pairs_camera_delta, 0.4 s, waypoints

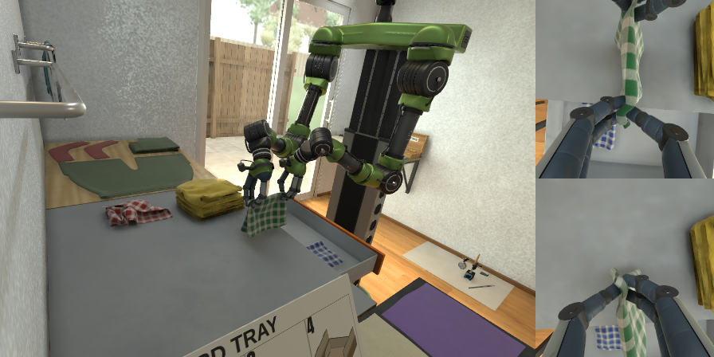R -53 79 930, -27 94 21, -59 -34 74, 0, tips 0 -12 144, 12 4 147, -12 4 147. L 60 62 1013, -34 93 15, -59 -33 74, 0, tips 0 7 142, 12 -5 146, -12 -6 146. Base. Camera 1382, 12 -93 -36

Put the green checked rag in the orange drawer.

R: position x=+131 y=-9 z=+107 rotation rx=-9.0 ry=-1.6 rz=+2.2 thumb thumb_x=+0 thumb_y=+30 thumb_z=-17 index index_x=+0 index_y=-25 index_z=-14 middle middle_x=+0 middle_y=-25 middle_z=-15 | L: position x=+130 y=-10 z=+107 rotation rx=-8.0 ry=-1.1 rz=+1.3 thumb thumb_x=+0 thumb_y=-25 thumb_z=-16 index index_x=+0 index_y=+25 index_z=-14 middle middle_x=+0 middle_y=+22 middle_z=-12 | base forward=+0 left=+0 turn_left=+0.0
